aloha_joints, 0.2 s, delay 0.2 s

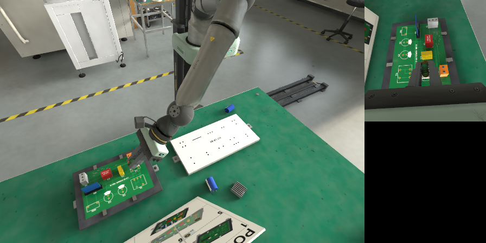R joints 16 65 -34 81 -44 18 -75, 523 -537 67, 1 -76 -65, -100 0 -1, 13. Torso joints 540. Camera 825 -525 578, -57 31 -76, 46 89 2
[0.284, 1.141, -0.599, 1.413, -0.776, 0.313, -1.304, 0.12, 0.540]

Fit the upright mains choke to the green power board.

[0.270, 1.165, -0.617, 1.407, -0.778, 0.310, -1.283, 0.00, 0.540]
